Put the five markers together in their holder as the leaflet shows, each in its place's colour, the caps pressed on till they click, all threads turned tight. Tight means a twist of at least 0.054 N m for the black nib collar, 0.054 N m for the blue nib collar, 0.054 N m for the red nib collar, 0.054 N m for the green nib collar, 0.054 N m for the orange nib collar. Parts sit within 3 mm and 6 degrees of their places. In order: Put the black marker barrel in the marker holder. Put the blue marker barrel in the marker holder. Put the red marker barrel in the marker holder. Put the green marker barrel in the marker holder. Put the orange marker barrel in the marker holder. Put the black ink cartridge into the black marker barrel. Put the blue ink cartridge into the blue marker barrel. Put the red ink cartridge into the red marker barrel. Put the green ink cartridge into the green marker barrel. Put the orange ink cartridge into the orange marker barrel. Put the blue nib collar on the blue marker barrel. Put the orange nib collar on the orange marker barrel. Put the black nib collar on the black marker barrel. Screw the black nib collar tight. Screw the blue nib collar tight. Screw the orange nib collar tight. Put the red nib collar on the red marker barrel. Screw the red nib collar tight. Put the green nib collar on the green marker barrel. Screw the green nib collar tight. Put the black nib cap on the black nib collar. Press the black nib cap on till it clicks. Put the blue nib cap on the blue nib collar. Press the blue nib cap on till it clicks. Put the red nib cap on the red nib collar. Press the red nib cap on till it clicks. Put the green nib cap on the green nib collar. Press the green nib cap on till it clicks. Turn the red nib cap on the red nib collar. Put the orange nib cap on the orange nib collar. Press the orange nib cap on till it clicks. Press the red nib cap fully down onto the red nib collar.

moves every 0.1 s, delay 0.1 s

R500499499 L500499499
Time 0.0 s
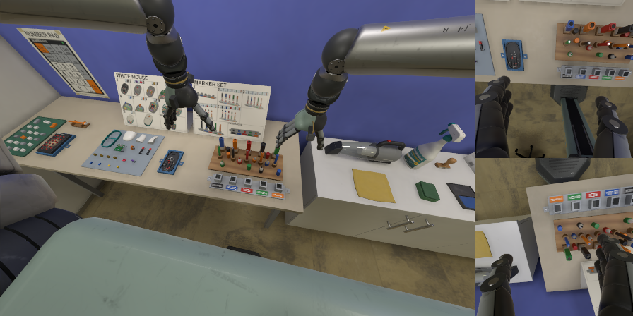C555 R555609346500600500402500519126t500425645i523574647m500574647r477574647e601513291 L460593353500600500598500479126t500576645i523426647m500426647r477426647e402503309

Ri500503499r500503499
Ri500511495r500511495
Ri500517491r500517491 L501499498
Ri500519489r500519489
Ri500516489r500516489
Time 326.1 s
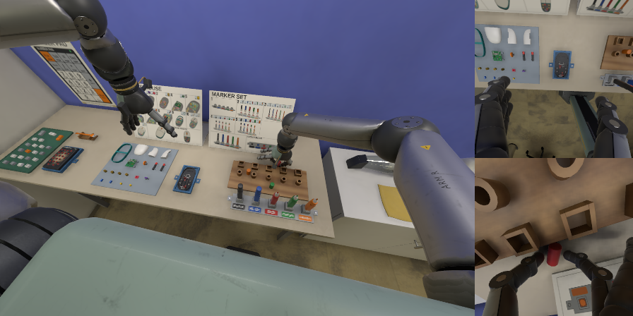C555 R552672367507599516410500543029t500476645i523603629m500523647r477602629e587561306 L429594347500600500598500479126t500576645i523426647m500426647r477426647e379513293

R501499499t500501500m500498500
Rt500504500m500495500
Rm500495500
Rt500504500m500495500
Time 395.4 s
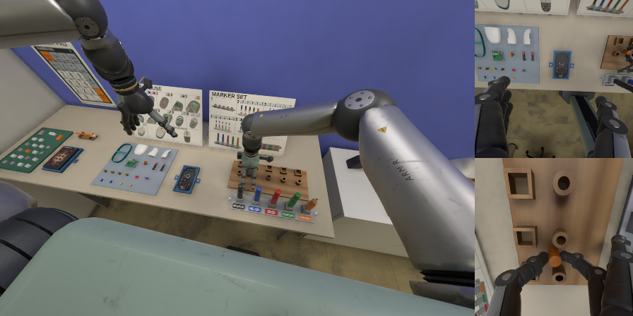C555 R513666351500600500492500400014t500484644i523589640m500516646r477589639e561550311 L429594347500600500598500479126t500576645i523426647m500426647r477426647e380513293

R502485499500501500500i500496502r500495503
R508476498500504500500r500497502
R517472495500509500500i500497501r500500499
R530472493500517500500t500509497i500496502r500499500
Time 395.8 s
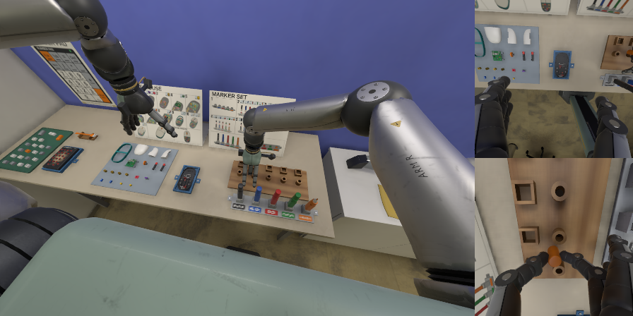C555 R515659350500600500488500401014t500484644i523585642m500516646r477585642e564546311 L429594347500600500598500479126t500576645i523426647m500426647r477426647e380513293

R542477490500523500500i500495502
R547480489500526500500i500495502r500495502
R547482488500527500500e544490487
R546483487499527500500i500497501r500495502e541491485
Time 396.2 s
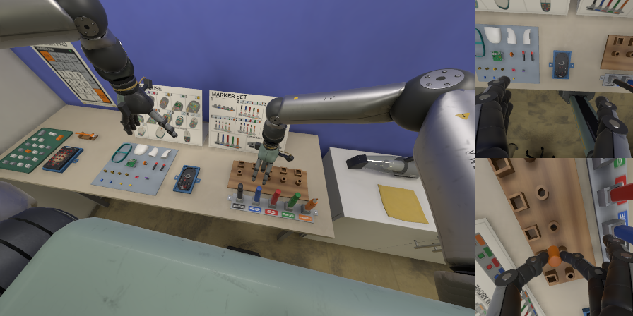C555 R534649346500600501451501413014t500484644i523579644m500516646r477581643e586539306 L429594347500600500598500479126t500576645i523426647m500426647r477426647e379513293

R546481486500528500500r500496502e541491482
R545481483500529500500e541492479
R543481480500528500500e538492477
R541481475500529500500
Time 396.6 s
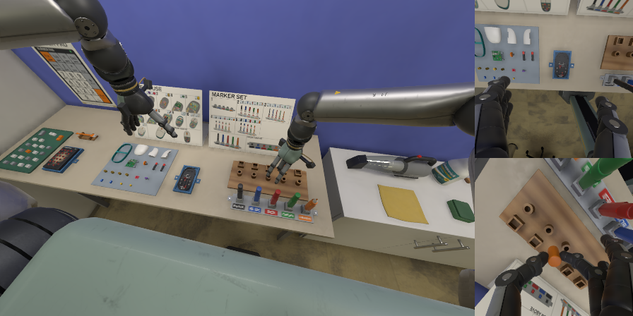C555 R551642341500600501422500437014t500484644i523577645m500516646r477578645e600536300 L429594347500600500598500479126t500576645i523426647m500426647r477426647e379513293

R537481469499529500500
R529481463499528500500
R522482459500527500500
R517484455500526500500
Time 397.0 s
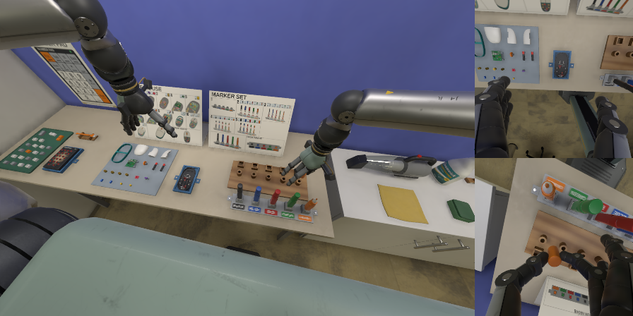C555 R567633326500600501402500480014t500484644i523577645m500516646r477577645e621532283 L429594347500600500598500479126t500576645i523426647m500426647r477426647e379513293

R514486453499524500500e522489470
R510490459499520500500e515485475
R507495468500516500500e511492481
R505501479499510500500
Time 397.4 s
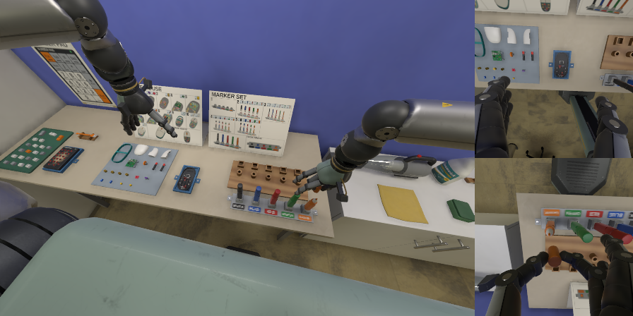C555 R572628309500600501401500510014t500484644i523577645m500516646r477577645e629529272 L429594347500600500598500479126t500576645i523426647m500426647r477426647e379513294

R503504489499505500500
R501504495499502500500
hold
hold
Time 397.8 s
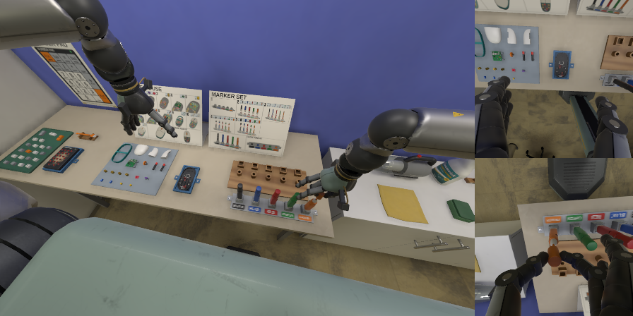C555 R572630306500600500401500515014t500484644i523577645m500516646r477577645e630530270 L429594347500600500598500479126t500576645i523426647m500426647r477426647e379513294

hold
R501500498501500501500
R502500497503500503500
R502501496505500505500
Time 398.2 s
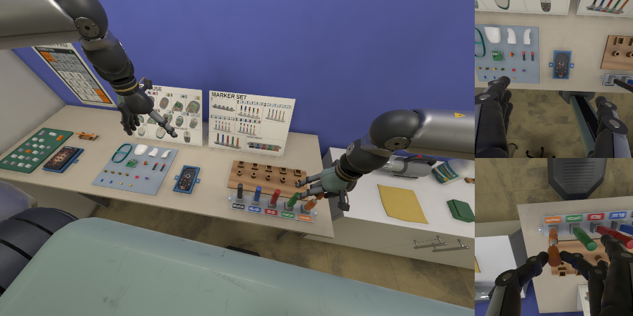C555 R573630306499600501401499515014t500484644i523577645m500516646r477577645e631530270 L429594347500600500598500479126t500576645i523426647m500426647r477426647e379513294

R502502496506500506500
R501503496505500504500
R500504498
R500505499
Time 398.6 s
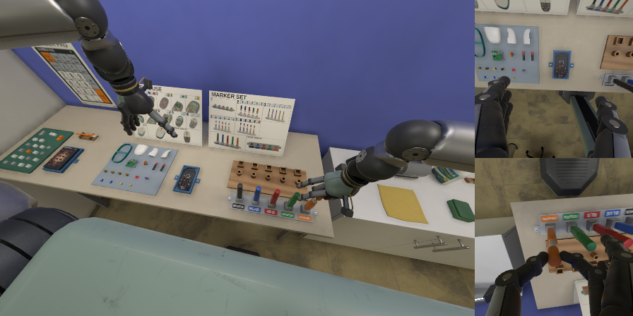C555 R573631305492599508401491515014t500484644i523577645m500516646r477577645e636533262 L429594347500600500598500479126t500576645i523426647m500426647r477426647e379513294

R500505500
R500505499
R500505499
R500505499
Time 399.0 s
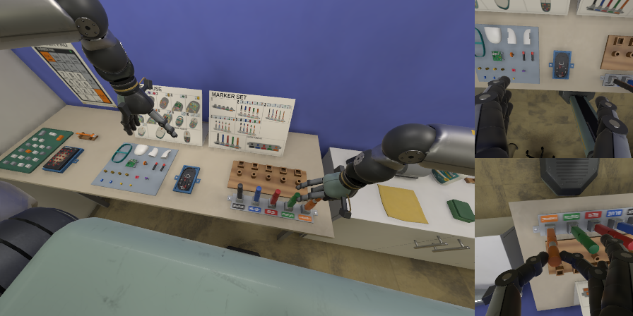C555 R573634305492599508402491515014t500484644i523577645m500516646r477577645e636535262 L429594347500600500598500479126t500576645i523426647m500426647r477426647e379513294

R500505499
R500505498
R500505499
R500505499
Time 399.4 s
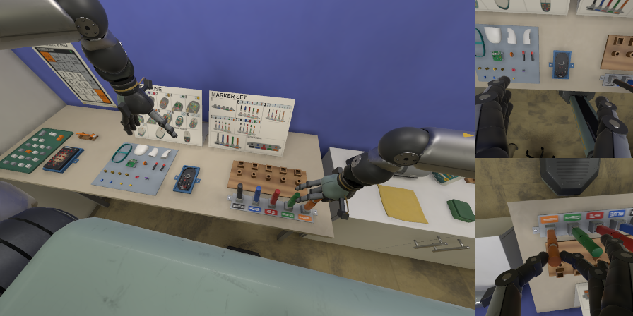C555 R573636305492599508401491515014t500484644i523577645m500516646r477577645e636536263 L429594347500600500598500479126t500576645i523426647m500426647r477426647e379513294

R500505499
R500506498
R500506498
R501504499
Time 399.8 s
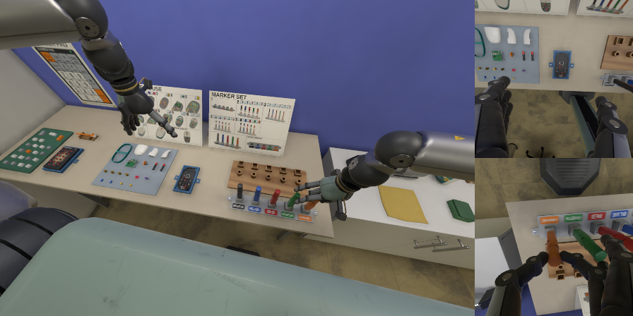C555 R573639305492599508401491515014t500484644i523577645m500516646r477577645e636537264 L429594347500600500598500479126t500576645i523426647m500426647r477426647e379513294

hold
R500499499
hold
hold
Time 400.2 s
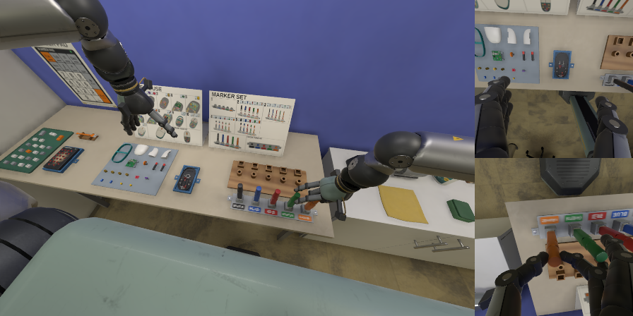C555 R573639305492599508402491515014t500484644i523577645m500516645r477577645e636538264 L429594347500600500598500479126t500576645i523426647m500426647r477426647e379513294

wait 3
Rt500506498m500490497
Rt500501499m500498499
Rt500499500m500501500
hold
Rt500499500
Rt500499500m500501500
Rt500497500i500502499r500502499
Rm500501500
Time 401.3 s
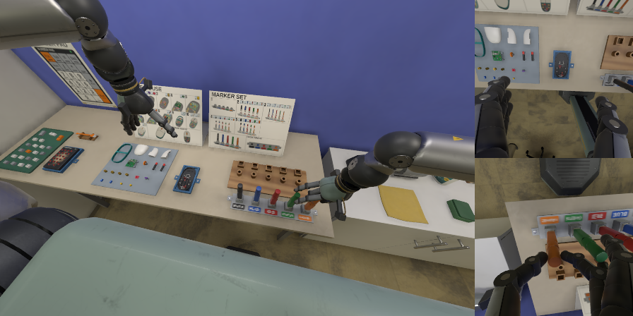C555 R573639305492599508402491515019t500482644i523577645m500518646r477577645e636538264 L429594347500600500598500479126t500576645i523426647m500426647r477426647e379513294

R500498499i500506497m500501500r500506497
R500494499t500498500i500514492r500513493
R500489499499500499500i500515492m500501500r500516490
R500485499495500496500i500516490r500515490
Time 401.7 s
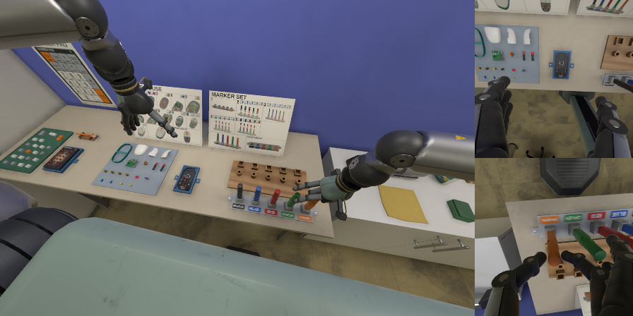C555 R573638305492599508401491515022t500479644i523587640m500519646r477587641e636537263 L429594347500600500598500479126t500576645i523426647m500426647r477426647e379513294

R499484501492500493500t500501501i500513491m500499501r500513490
R497490504t500504501m500496501
R496497504498500498500
Rt500505500m500495500
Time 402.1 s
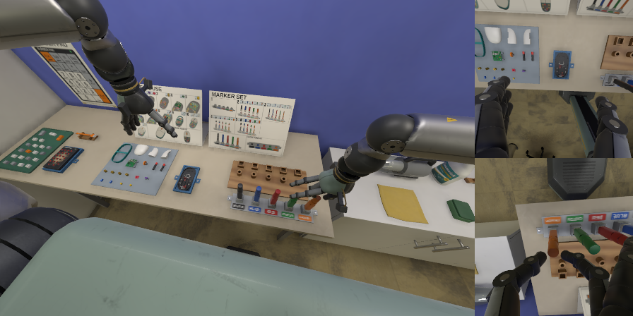C555 R572633306499600500401499515020t500480645i523602630m500518647r477601630e632532270 L429594347500600500598500479126t500576645i523426647m500426647r477426647e380513293

Rt500506500m500494500
Rt500506500m500494500
Rt500506500m500494500
Rt500506500m500494500
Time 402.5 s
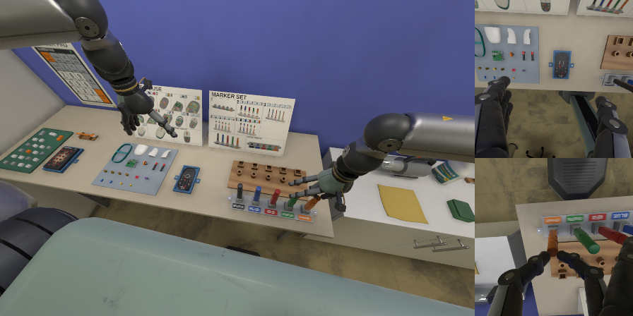C555 R572633306500600500401500515006t500487645i523601630m500510647r477602629e630532271 L429594347500600500598500479126t500576645i523426647m500426647r477426647e379513294

Rt500506500m500494500
Rt500506500
Rt500505498i500501499m500493497r500500501
R500501499t500509496i500497502m500485493r500496503
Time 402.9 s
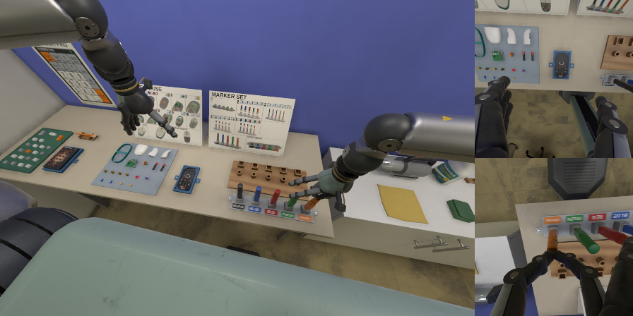C555 R572633306500600500401500515000t500492646i523601630m500507648r477602629e631532271 L429594347500600500598500479126t500576645i523426647m500426647r477426647e379513294

R500503499t500504498i500495504m500493497r500494505
R500505499m500493497r500494505
R500505499r500495504
R500507498t500507497m500488495r500495504
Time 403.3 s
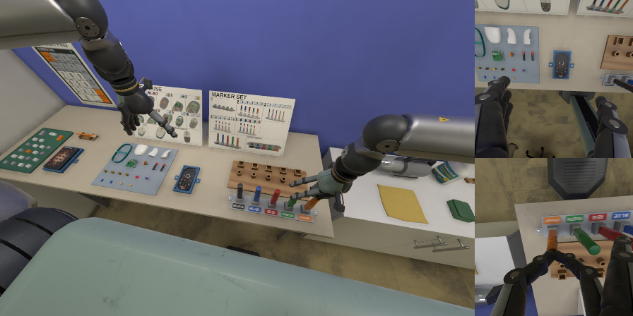C555 R572634306500600500401500515000t500493645i523593637m500506647r477596634e630533272 L429594347500600500598500479126t500576645i523426647m500426647r477426647e379513294

R501509498t500513494i500502499m500480490r500494504
R501511499500500500500t500516492i500499500m500475486r500493504
R502512498i500498501r500493504
R502500498i500496503r500493504
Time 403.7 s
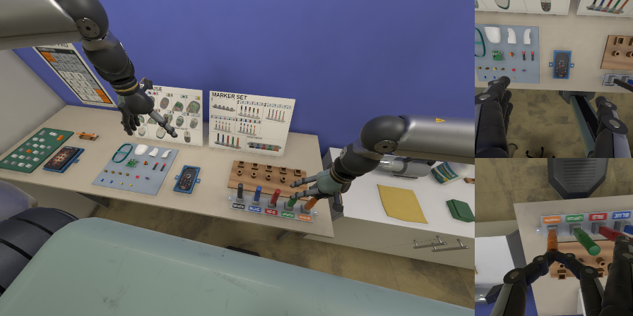C555 R572635307500600501401500515000t500494644i523592637m500505646r477589639e631534273 L429594348500600501598500479126t500576645i523426647m500426647r477426647e380513294

Ri500493504r500494503
Rr500494503
Ri500497502r500495503
Ri500495502r500496502
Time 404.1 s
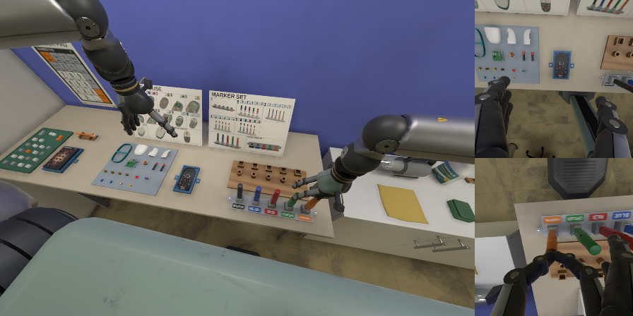C555 R572634306500600500401500515000t500494644i523586642m500505646r477581643e630533272 L429594347500600500598500479126t500576645i523426647m500426647r477426647e379513294

Rr500496502
R500500499i500498501
R501495499t500509495i500505498m500483490r500503499
R501489498t500493500i500513492m500503498r500513493
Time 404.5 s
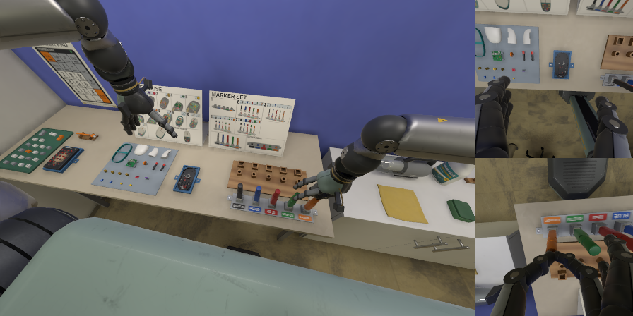C555 R572634306500600500401500515000t500494644i523583643m500505646r477578645e630533272 L429594347500600500598500479126t500576645i523426647m500426647r477426647e379513294

R500480498t500481501i500517488m500519500r500518489
R499472498i500514489m500523501e497480495
R500465499t500483501i500510492r500512492e494470493
R500461499r500508494e496470490
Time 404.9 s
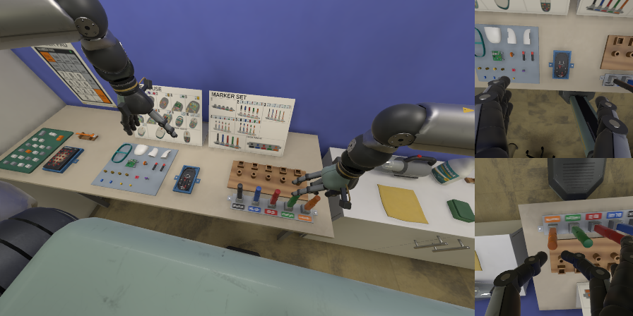C555 R572625306500600500401500515026t500479645i523599632m500522647r477595635e630529270 L429594347500600500598500479126t500576645i523426647m500426647r477426647e379513294

R499463499m500503500r500506495e496474490
R500468499e494475491
R500476499e495481493
R500484499e497489496
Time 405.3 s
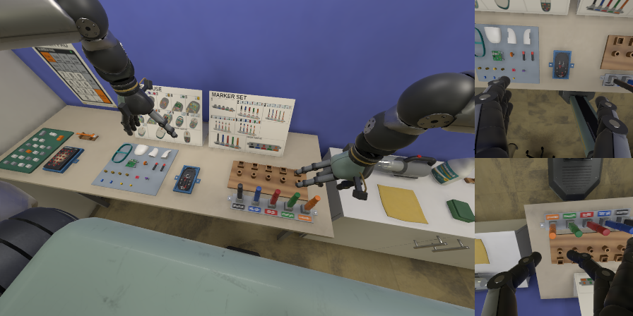C555 R572610306500600500401500515039t500471645i523603629m500528647r477602629e629517265 L429594347500600500598500479126t500576645i523426647m500426647r477426647e379513294

R500491499
hold
hold
hold
hold
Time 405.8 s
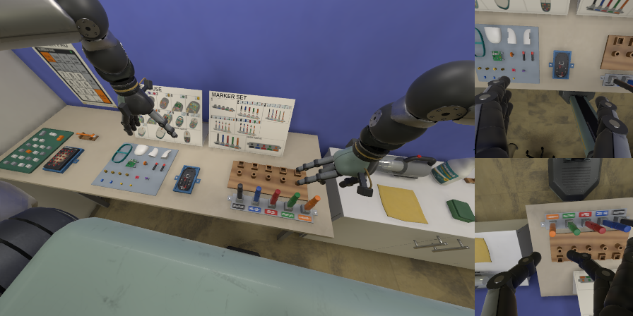C555 R572607306500600500401500515039t500471645i523603629m500528647r477603629e628514263 L429594347500600500598500479126t500576645i523426647m500426647r477426647e379513294

R494503499500496500500t500504500m500497500
R487508500500491500500t500502499m500498499
R479514502500486500500t500506498i500498502m500492498r500498502
R471518505501481500500t500502500i500499500m500499500r500500501
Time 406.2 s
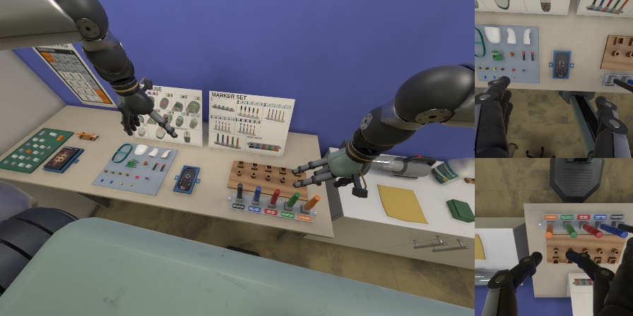C555 R566611307500600500400500503033t500474645i523603629m500524646r477603629e625514269 L429594348500600500598500479126t500576645i523426647m500426647r477426647e379513294

R463522506501476500500t500501500m500499500
R459525506500473500500t500507499i500498501m500491498r500498502e466504541
R457526507500472500500t500501500i500503498m500500501r500500499
R458526506500472500500t500503499i500504497m500496499r500501499
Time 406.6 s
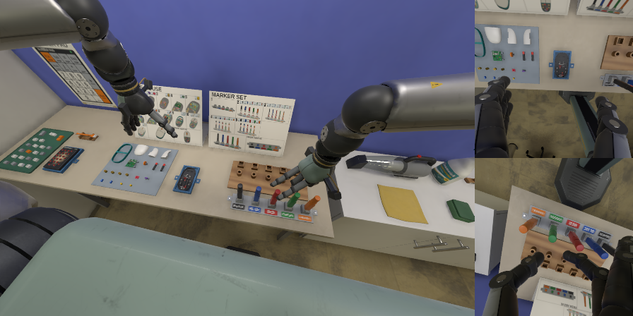C555 R552620309501600500405501470024t500477644i523598633m500519645r477601631e615515281 L429594347500600500598500479126t500576645i523426647m500426647r477426647e379513294

R466524505501477500500t500498501i500506494m500503502r500502498
R476522503501483501500i500503497m500502501r500504497
R488516501500491501500
R496511499r500502498
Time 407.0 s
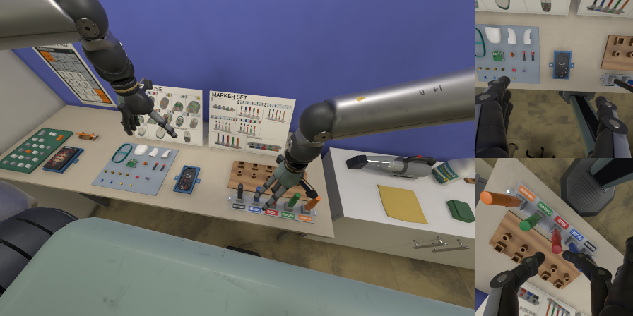C555 R538630311501600500418500442027t500477645i523602629m500521647r477602630e602520295 L429595347500600500598500479126t500576645i523426647m500426647r477426647e380513293

R499505499501499500500m500501500
R500501499
hold
hold
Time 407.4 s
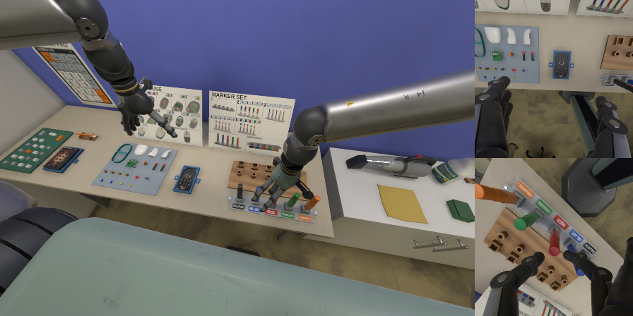C555 R537632311501600500420501441029t500476645i523603629m500522647r477603629e599522297 L429594347500600500598500479126t500576645i523426647m500426647r477426647e379513293

R500504498500500501500
R500508498
R501513498e497507504
R501516499500500500500
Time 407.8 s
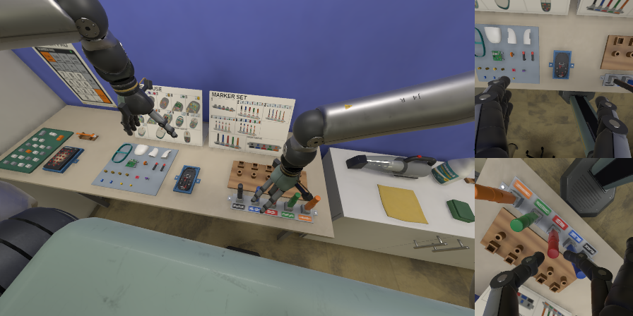C555 R537635311500600500420500441029t500476645i523603629m500522647r477603629e600524297 L429594347500600500598500479126t500576645i523426647m500426647r477426647e379513294

R501518498
R500517498
R501512499
R501507499
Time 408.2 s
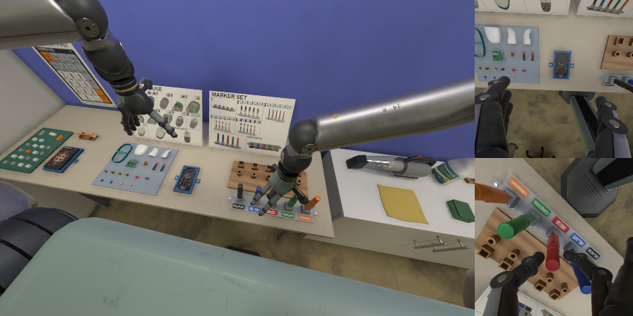C555 R537642311500600500420500441029t500476645i523603629m500522647r477603629e598528299 L429594347500600500598500479126t500576645i523426647m500426647r477426647e379513293

hold
hold
Rt500502500m500498500
Rt500505500m500495500
Rt500505500m500495500
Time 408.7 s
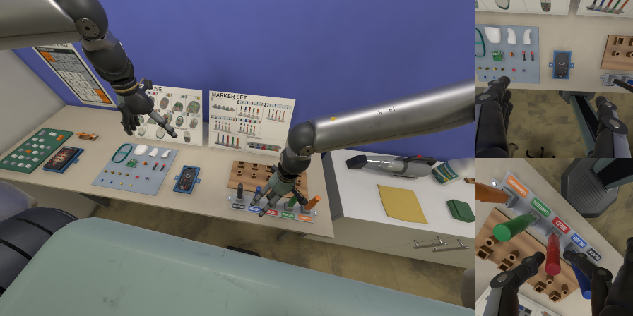C555 R537644311500600500419500441027t500477645i523603629m500522647r477603629e598530300 L429594347500600500598500479126t500576645i523426647m500426647r477426647e379513293

Rt500505500m500495500
Rt500505500m500495500
Rt500505500m500495500
Rt500504499m500493498r500499501
Rt500512495i500496504m500480491r500495504
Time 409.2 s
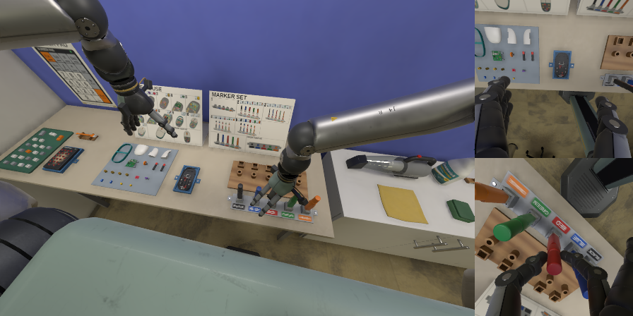C555 R537643311500600500419500441017t500482645i523603629m500517647r477603629e598530300 L429594347500600500598500479126t500576645i523426647m500426647r477426647e379513293

Rt500520490i500494505m500469483r500494505
Rt500522489i500494505m500467481r500494505
Rt500523489i500494505m500466481r500494505
Ri500494505r500494505
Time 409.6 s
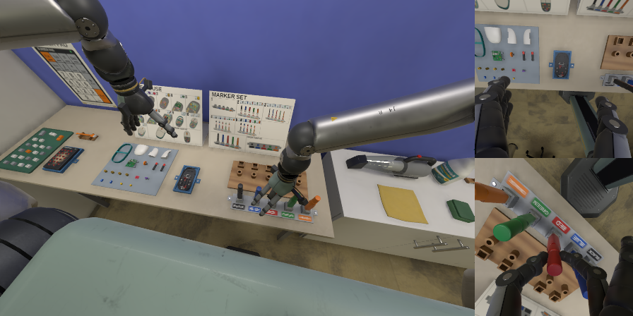C555 R537644311500600500419500441013t500484645i523597633m500515646r477598633e598530300 L429594347500600500598500479126t500576645i523426647m500426647r477426647e379513293

Ri500493505r500493505
Rr500493504
hold
Ri500495503r500495503
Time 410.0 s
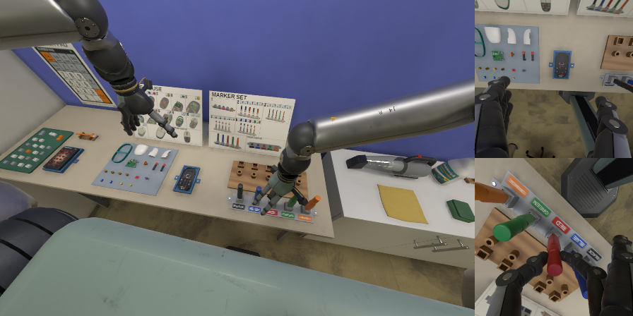C555 R537644311500600500420500441013t500484644i523590639m500515646r477588640e598530300 L429594347500600500598500479126t500576645i523426647m500426647r477426647e379513293

R503500499500500502500i500495503r500493504
R504500498501500503500
R505499497501500504500i500496502
R505499498501500503500
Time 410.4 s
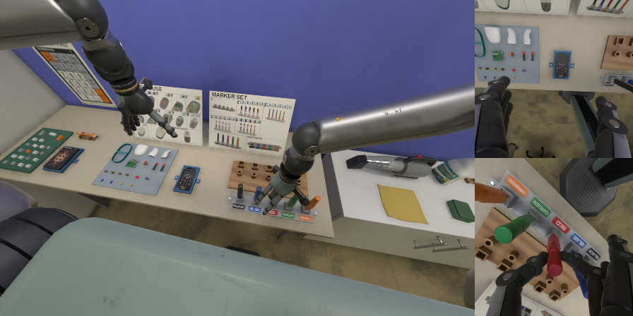C555 R538644311497600501420498441013t500484644i523585642m500515646r477582644e601530299 L429594347500600500598500479126t500576645i523426647m500426647r477426647e379513293

R505500499500500502500i500497501r500498501
R504500498500500502500i500497501
R503499498
R502498499i500496502r500499500
